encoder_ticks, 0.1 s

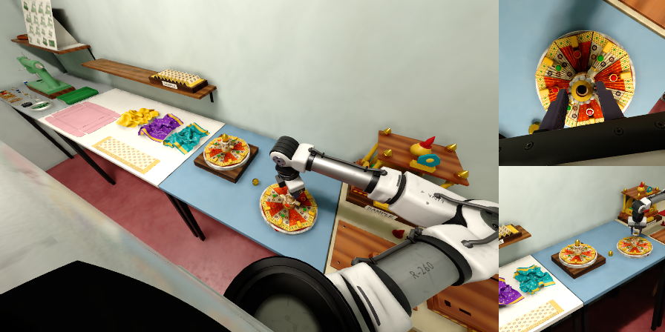R joints 49 95 -92 133 80 -97 -50, 619 55 931, 21 -23 -95, -72 -69 1, 42. Torso joints 659. Base. Camera 240 37 1449, 59 31 -74, 47 -88 0
2606,3134,1005,3566,2953,944,1482,42,659,0,0,2048

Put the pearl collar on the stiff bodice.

2603,3131,999,3564,2947,946,1484,32,659,0,0,2048
